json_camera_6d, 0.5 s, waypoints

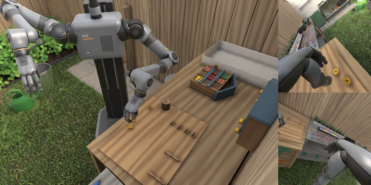R -487 -47 954, 6 73 68, 37 62 -69, 96, tips 17 -13 122, 29 106 123, 6 107 125, -18 107 121. L -38 129 1092, 5 72 69, 61 -57 55, 39, tips 17 -19 123, 26 -74 125, 6 -75 124, -13 -40 66. Base. Camera 946, -5 -73 -68
{"right": {"position": [-0.487, -0.047, 0.954], "rotation": [0.928, -0.290, 0.232, 0.367, 0.619, -0.695], "gripper": 0.096, "thumb": [0.017, -0.013, 0.122], "index": [0.029, 0.106, 0.123], "middle": [0.006, 0.107, 0.125], "ring": [-0.018, 0.107, 0.121]}, "left": {"position": [-0.038, 0.129, 1.092], "rotation": [-0.787, -0.396, 0.472, 0.614, -0.569, 0.547], "gripper": 0.039, "thumb": [0.017, -0.019, 0.123], "index": [0.026, -0.074, 0.125], "middle": [0.006, -0.075, 0.124], "ring": [-0.013, -0.040, 0.066]}, "base": [0.000, 0.000, 0.000]}

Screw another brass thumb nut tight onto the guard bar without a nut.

{"right": {"position": [-0.486, -0.047, 0.954], "rotation": [0.928, -0.291, 0.231, 0.367, 0.619, -0.695], "gripper": 0.096, "thumb": [0.017, -0.013, 0.122], "index": [0.029, 0.106, 0.124], "middle": [0.006, 0.107, 0.125], "ring": [-0.018, 0.107, 0.121]}, "left": {"position": [-0.052, 0.194, 1.144], "rotation": [-0.775, -0.411, 0.481, 0.631, -0.556, 0.542], "gripper": 0.039, "thumb": [0.017, -0.019, 0.123], "index": [0.026, -0.074, 0.125], "middle": [0.006, -0.075, 0.125], "ring": [-0.013, -0.040, 0.066]}, "base": [0.000, 0.000, 0.000]}
